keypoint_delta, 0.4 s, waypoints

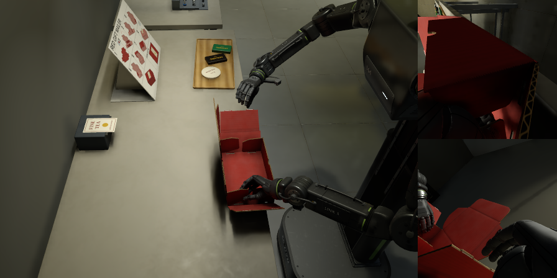R 151 872 1031, -34 67 -66, -33 -74 -58, 40, tips 13 13 105, 18 65 105, 4 66 105, -10 66 102, -23 68 92. L 126 962 670, -77 62 -17, 16 -8 -98, 0, tips 13 -34 103, 17 -44 104, 4 -43 105, -10 -42 102, -23 -41 92. Base. Camera 991, 1 72 70, 100 -1 0

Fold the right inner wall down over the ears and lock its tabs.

R495527506502494486509482484t500500500i500500500r500500500l500500500 L500508498499498498498498498t506462474i498520488m500511493r500506497l501501500 B500500500
